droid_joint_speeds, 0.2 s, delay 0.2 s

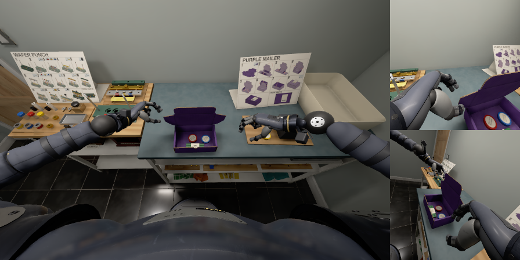R joints 10 76 -28 119 109 -37 -28, 411 -220 1067, -6 40 -91, 68 69 26, 41, tips 15 19 124, 24 74 125, 6 75 126, -10 40 66, -22 39 60. L joints 34 67 -58 118 31 -22 85, 512 169 1067, 17 -68 -71, -98 -5 -19, 40, tips 15 -19 124, 23 -75 126, 6 -75 125, -10 -41 66, -21 -39 59. Torso joints 849. Base. Head 0 57. Camera 120 0 1547, 54 0 -84, 0 -100 0

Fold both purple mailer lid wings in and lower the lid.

[0.29, 0.02, -0.36, -0.02, -0.28, 0.16, 0.49, 0.57, 0.000, 0.000, 0.000, 0.000, 0.000, 0.000, 0.000, 0.000, 0.000, 0.000, 0.000, 0.000, 0.000, 0.000, 0.000, 0.00, 0.00, 0.00, 0.01, 0.00, -0.01, 0.00, 0.58, 0.000, 0.000, 0.000, 0.000, 0.000, 0.000, 0.000, 0.000, 0.000, 0.000, 0.000, 0.000, 0.000, 0.000, 0.000, -0.001, 0.000, 0.000, 0.00, 0.00, 0.00]
